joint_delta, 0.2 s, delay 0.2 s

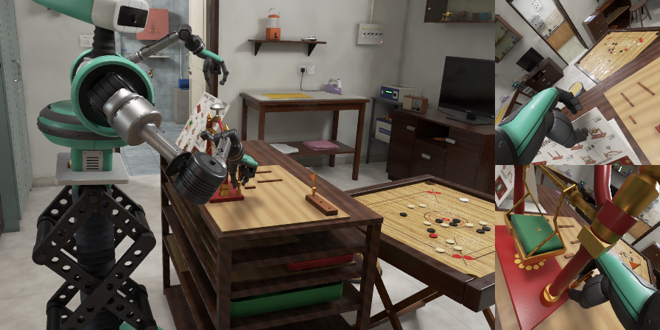R joints 47 42 -66 117 37 -56 41, 435 -5 69, 0 19 -98, 84 53 10, 18, tips 15 30 124, 23 63 125, 6 63 125, -10 42 57, -22 41 52. L joints 54 84 -22 110 80 -80 23, 474 399 356, 8 -1 -100, -100 0 -8, 36, tips 15 -21 124, 24 -73 126, 7 -72 125, -10 -40 66, -21 -39 60. Torso joints 302. Base. Camera -61 -1365 563, 35 89 -29, 94 -35 3

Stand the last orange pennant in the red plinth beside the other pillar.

R502500502502503497500506t500497500i500503500m500503500r500498506l501498505 L500500500500500500500499t500501500i500500500m500500500r500500500l501500499 B500500500
